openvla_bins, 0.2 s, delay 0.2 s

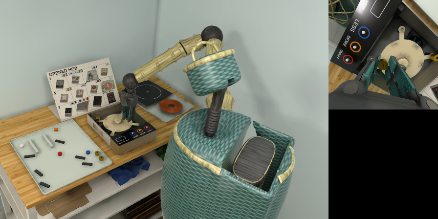R -204 40 1858, -11 82 56, -85 -37 37, 23. Base. Camera 1233, 10 -82 -57

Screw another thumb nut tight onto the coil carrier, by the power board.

137 135 142 130 114 118 40 128 128 128
